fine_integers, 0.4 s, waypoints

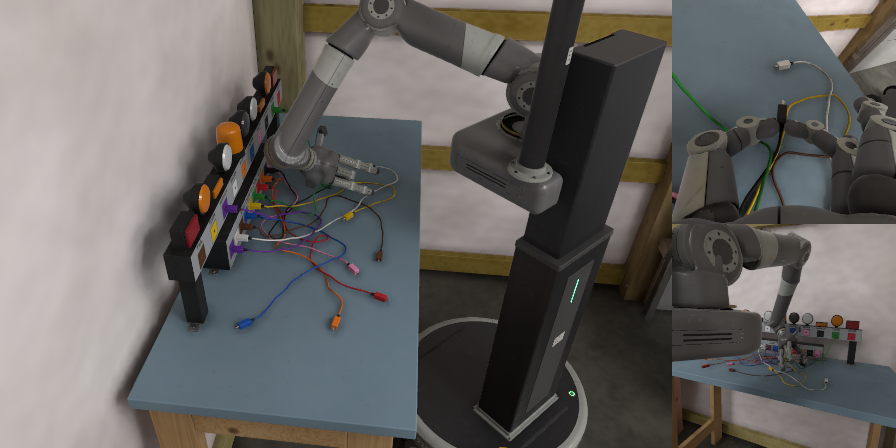R 473 230 898, 14 -76 -64, -94 -31 16, 5, tips 0 -18 159, 30 99 174, 0 11 160, -30 100 174. Base. Camera -620 1119 1778, 63 -50 -60, -62 -78 0
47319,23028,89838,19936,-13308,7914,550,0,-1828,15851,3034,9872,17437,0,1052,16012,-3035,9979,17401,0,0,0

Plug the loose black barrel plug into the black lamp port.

47775,23117,90399,20409,-12762,8192,0,0,-729,15250,3034,9524,17584,0,-498,15113,-3034,9466,17644,11,0,-1
